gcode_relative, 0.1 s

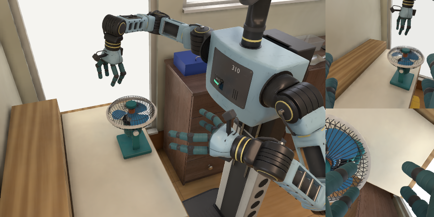R 430 -351 327, 15 -6 -99, 43 -89 12, 54, tips 18 -35 131, 19 35 131, -19 36 131, -19 -36 131. L 361 157 425, 39 -91 -15, -92 -39 -4, 112, tips 19 66 131, 19 -66 131, -19 -66 131, -19 66 131. Base. Camera 669 606 883, -36 -72 -59, -90 44 2

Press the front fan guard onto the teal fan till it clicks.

T1 G91 G1 X7.0 Y-13.0 Z2.0 A0.2 B-1.7 C-2.1 S54.1
T2 G91 G1 X0.1 Y-0.4 Z0.0
